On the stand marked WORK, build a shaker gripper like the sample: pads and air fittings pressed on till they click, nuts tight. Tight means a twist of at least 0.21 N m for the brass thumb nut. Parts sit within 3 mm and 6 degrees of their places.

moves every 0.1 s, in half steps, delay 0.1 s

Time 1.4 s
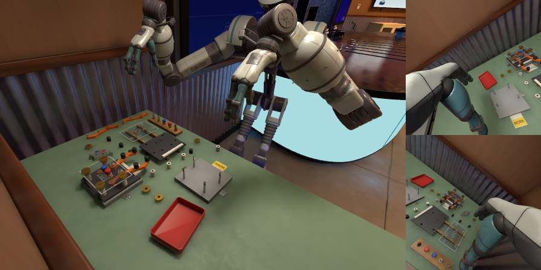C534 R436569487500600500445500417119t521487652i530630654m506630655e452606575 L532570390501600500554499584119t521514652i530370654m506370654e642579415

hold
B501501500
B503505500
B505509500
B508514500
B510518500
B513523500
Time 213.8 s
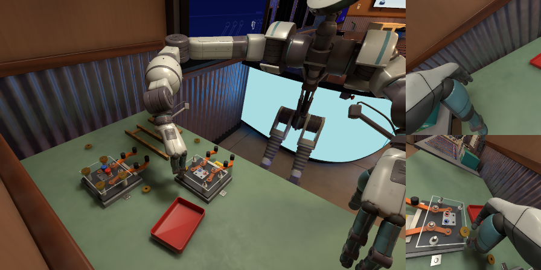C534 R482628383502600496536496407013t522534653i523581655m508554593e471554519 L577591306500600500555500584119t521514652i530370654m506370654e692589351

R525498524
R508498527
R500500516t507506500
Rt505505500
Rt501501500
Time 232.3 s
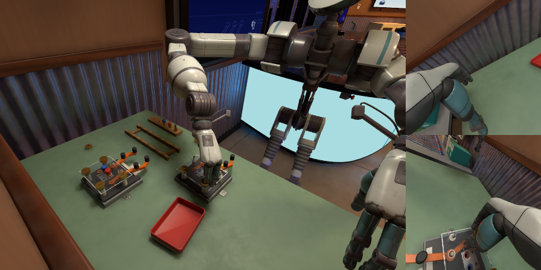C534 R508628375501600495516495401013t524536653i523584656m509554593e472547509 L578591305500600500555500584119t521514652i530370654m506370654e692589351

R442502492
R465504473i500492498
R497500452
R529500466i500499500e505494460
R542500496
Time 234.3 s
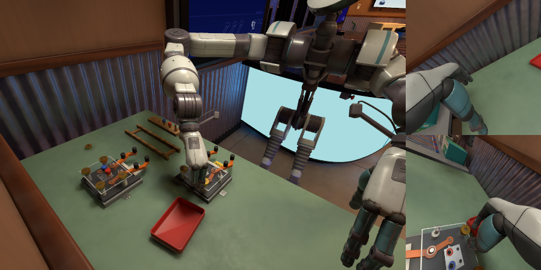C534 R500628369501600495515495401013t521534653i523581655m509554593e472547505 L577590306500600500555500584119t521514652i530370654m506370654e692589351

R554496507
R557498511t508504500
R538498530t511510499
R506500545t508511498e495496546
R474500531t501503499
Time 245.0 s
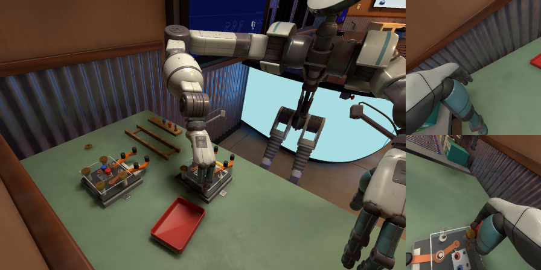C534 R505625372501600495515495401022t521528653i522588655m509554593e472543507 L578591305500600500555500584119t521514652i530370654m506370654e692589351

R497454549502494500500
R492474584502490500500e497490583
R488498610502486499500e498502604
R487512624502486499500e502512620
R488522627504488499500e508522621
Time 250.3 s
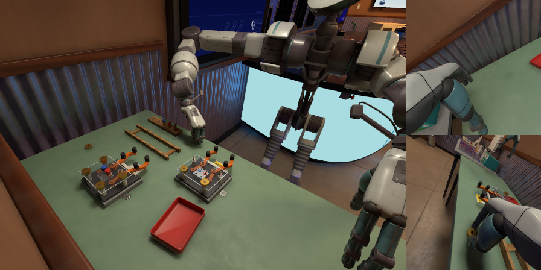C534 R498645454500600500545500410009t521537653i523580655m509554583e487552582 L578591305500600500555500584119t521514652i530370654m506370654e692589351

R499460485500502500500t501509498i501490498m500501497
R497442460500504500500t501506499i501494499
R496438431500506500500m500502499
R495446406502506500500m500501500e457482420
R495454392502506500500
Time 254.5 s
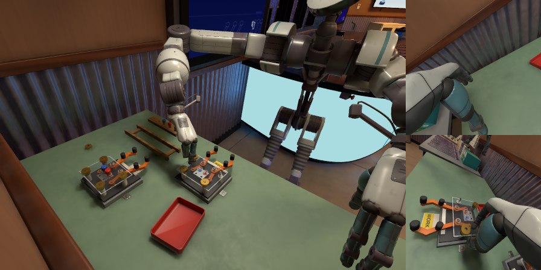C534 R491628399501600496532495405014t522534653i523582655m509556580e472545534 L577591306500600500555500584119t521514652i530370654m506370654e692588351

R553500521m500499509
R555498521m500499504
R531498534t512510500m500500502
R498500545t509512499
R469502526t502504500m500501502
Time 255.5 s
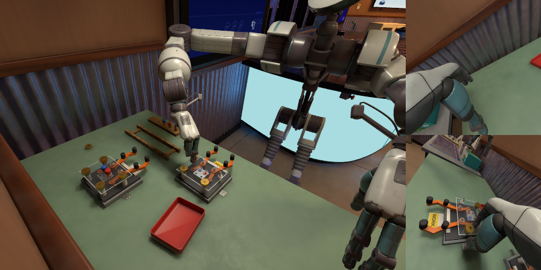C534 R489628404501600496532495405013t522534653i523583655m508554592e472546538 L578591305500600500555500584119t521514652i530370654m506370654e692589351

R534500471i500499500
R544500504i500501500m500500501e500492498
R551500518e502490511
R555500521t508503500
R532500536t512509500
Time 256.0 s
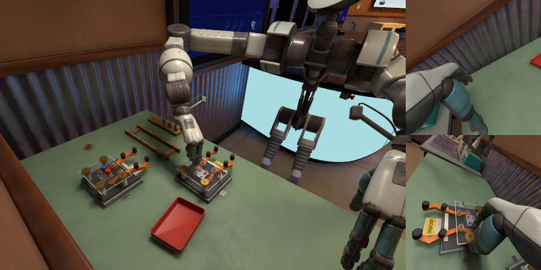C534 R496628401501600496533496406021t512526653i523582655m508554593e472545535 L577591305500600500555500584119t521514652i530370654m506370654e692589351

R499500547t509512499
R471500526t502504500
R454500495t499500500
R446502483t498499500
R445504483t498499500
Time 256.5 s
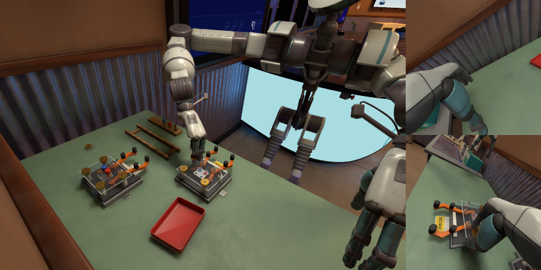C534 R495628406501600495533495406015t523535653i523588656m508554593e472546541 L578591306500600500555500584119t521514652i530370654m506370654e692589351

R475502467i500492499e495494462
R509500453i500496499e493488443
R534498471i500499500
R545498502i500501500
R551500518
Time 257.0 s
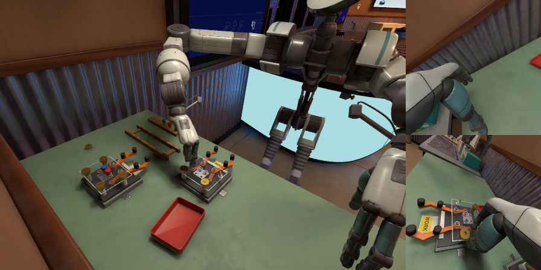C534 R493628399501600496532496406015t517532653i523581655m508554593e472545534 L578591305500600500555500584119t521514652i530370654m506370654e692589351

R553500521t508504500
R533500535t512510499
R500498545t509512499
R469500526t502504499
R453502497t499500500e500496498
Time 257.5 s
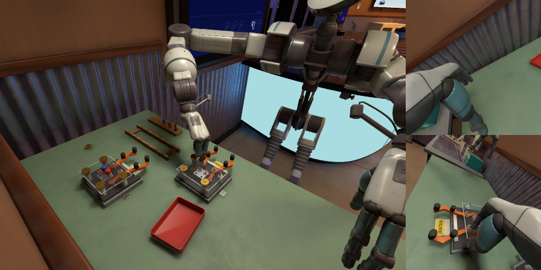C534 R500628407501600495533495406012t524535653i523582655m508554593e472546541 L578591305500600500555500584119t521514652i530370654m506370654e692589351

R446502483t497498500
R446504483
R475506467i500493499
R507500452
R534498471i500499500
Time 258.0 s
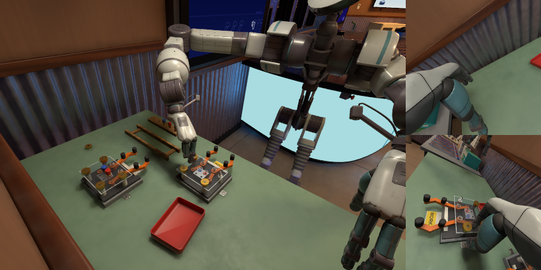C534 R489628401502600495532495406013t522534653i523582655m508554593e472546535 L577591306500600500555500584119t521514652i530370654m506370654e692588351

R547500503
R552498516i500501500e501490513
R555500521t508503501
R532500536t512510500
R499500547t510513499
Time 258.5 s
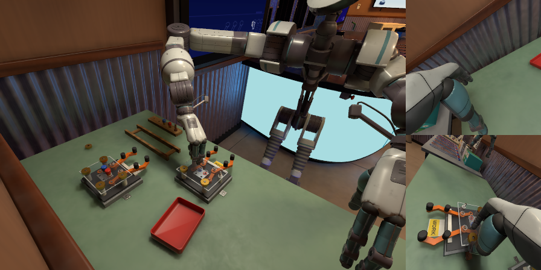C534 R500628403501600495533495406019t519528654i523582655m508554593e472545538 L577591306500600500555500584119t521514652i530370654m506370654e692589351

R469500526t502504499
R454502495t498500500
R446502483t497498500
R446502483i499494499e498496483
R475502467i500492499
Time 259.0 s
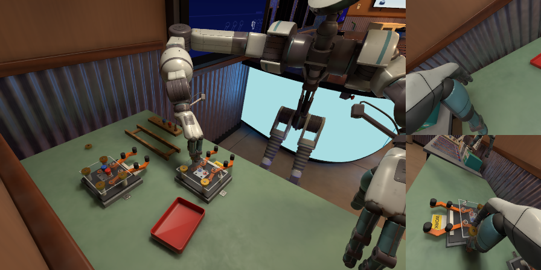C534 R493628406501600495533495406015t522535653i523588656m508554593e472546541 L578591305500600500555500584119t521514652i530370654m506370654e692588351

R508500450
R534500471i500499500
R540498505i500501500
R527498525
R510500529t507503500
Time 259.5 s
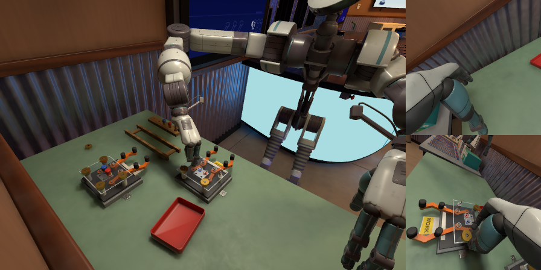C534 R494628400501600496533496406017t515530653i523581655m508554593e472545536 L578591305500600500555500584119t521514652i530370654m506370654e692589351

R502500517t509505500
R501500504t506505500
Rt501502500
hold
R500500502
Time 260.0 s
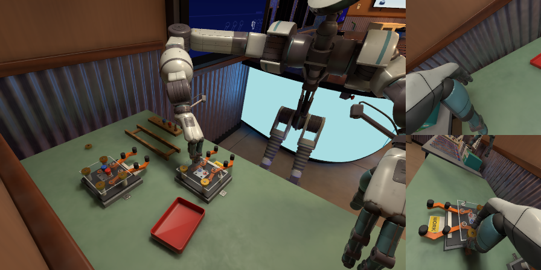C534 R495628403501600495533495406014t523533654i523581655m508554593e472545538 L578591305500600500555500584119t521514652i530370654m506370654e692589351

R498500510t499502499
R492498515
R473498510e502496511
R459500499t499499500
R476502472i500495499
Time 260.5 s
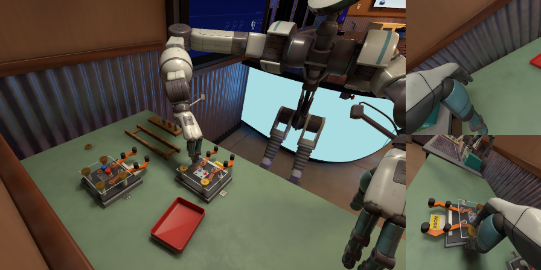C534 R492628405501600495533495406015t522535653i523586655m508554593e472545540 L578591305500600500555500584119t521514652i530370654m506370654e692589351

R507502452
R532500471i500499500
R545500502
R553498519
R555498521t508504501e502492511
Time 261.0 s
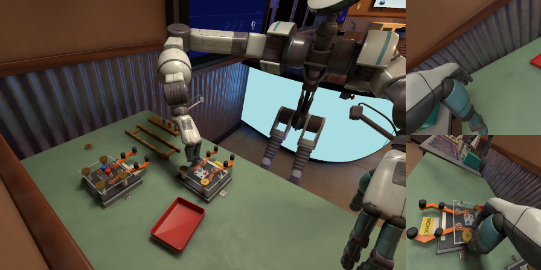C534 R495628400501600496533496406019t512528653i523582655m508554593e472545535 L577591305500600500555500584119t521514652i530370654m506370654e692589351

R531500536t513510500e505494532
R498498545t509512499
R469502528t502504499
R455502498t498500500
R448502484t497498500
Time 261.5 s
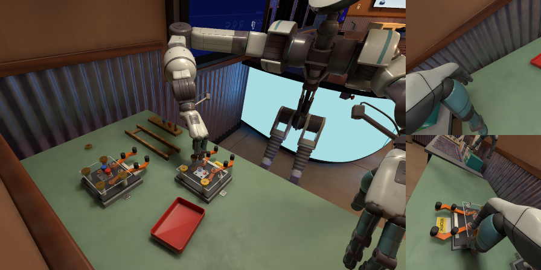C534 R497628408501600495533495406013t524536653i524584655m508554593e473545541 L578591305500600500555500584119t521514652i530370654m506370654e692588351

R445502481
R471502466i500493498
R507500452i500496499e494490449
R536500471i500499500e496488466
R545498502i500501500e500492500
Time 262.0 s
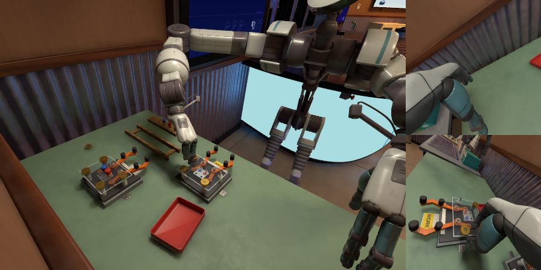C534 R491629399502600496533495406013t521534653i523581654m508554593e471544533 L577591306500600500555500584119t521514652i530370654m506370654e692589351

R551498518i500501500e502496511
R555498521t509504500
R532500536t512511500
R497498547t509513499
R469500526t502504500
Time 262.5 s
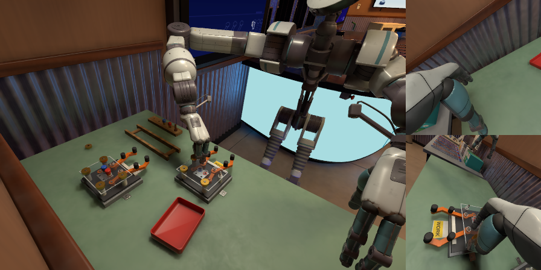C534 R501628406501600495533495406014t523534653i523582654m508554593e473544541 L578591305500600500555500584119t521514652i530370654m506370654e692589351

R456502496t498499500
R448502484t497498500
R445502483e498496483
R473502467i500492499
R508498450
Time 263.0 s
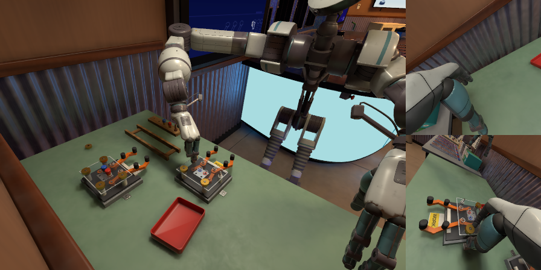C534 R489628404501600496533495406014t522535653i523583655m508554593e472544538 L578591305500600500555500584119t521514652i530370654m506370654e692589351

R536500471i500499500
R545500502
R551500518i500501500
R555500521t509504500
R532500536t513510500e505496532
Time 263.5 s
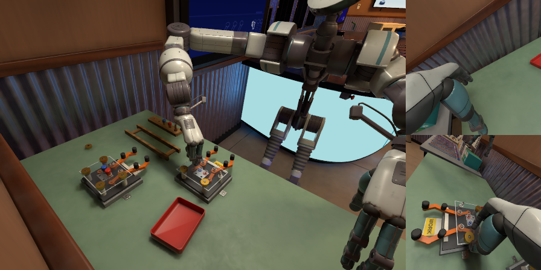C534 R498629402501600496533496406023t513524654i523581655m508554593e472544536 L577591306500600500555500584119t521514652i530370654m506370654e692589351

R499498547t509513499
R471500526t503505499
R455504498t498500500
R447500481t497498500
R445502481
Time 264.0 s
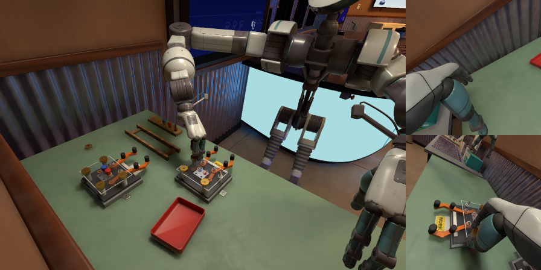C534 R495628406501600495533495406014t523536653i523588655m508554593e472544540 L578591306500600500555500584119t521514652i530370654m506370654e692588351

R472504469i500493499
R507498452t499499500e494488449
R536496471i500499500
R547498503i500501500
R551498518
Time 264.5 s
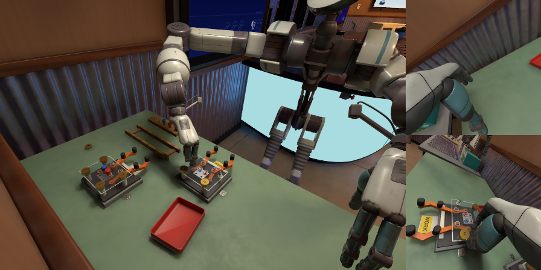C534 R493628399501600496533496406015t516532653i523581655m508554593e472543534 L578591305500600500555500584119t521514652i530370654m506370654e692588351

R553500521t509504500
R532500536t513510500
R499500547t509513499
R469500526t502504499
R456502496t498500500e499496494
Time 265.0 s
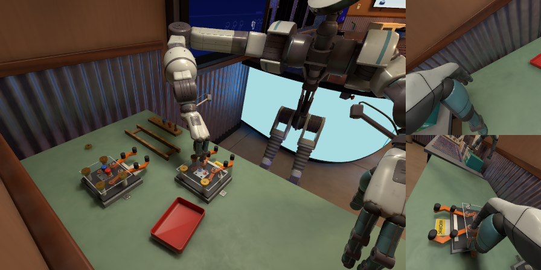C534 R500628407501600495533495406013t524535653i523582655m508554593e473544541 L578591305500600500555500584119t521514652i530370654m506370654e692588351

R448502484
R445502483i499495500
R473502467t499499500
R507500452
R534500471
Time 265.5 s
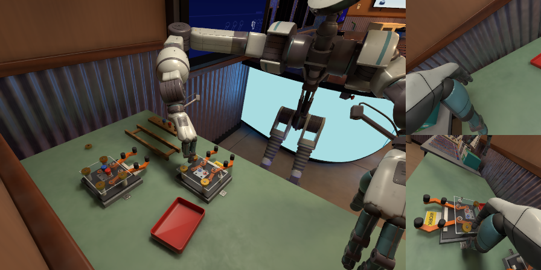C534 R490628401502600495533495406013t522534653i523582655m508554593e472544534 L577591306500600500555500584119t521514652i530370654m506370654e692589351

R542500504i500500499
R527498525e503494523
R510500529t508504500i500501500e503496521
R504500517t509506500
R501500506t506505500
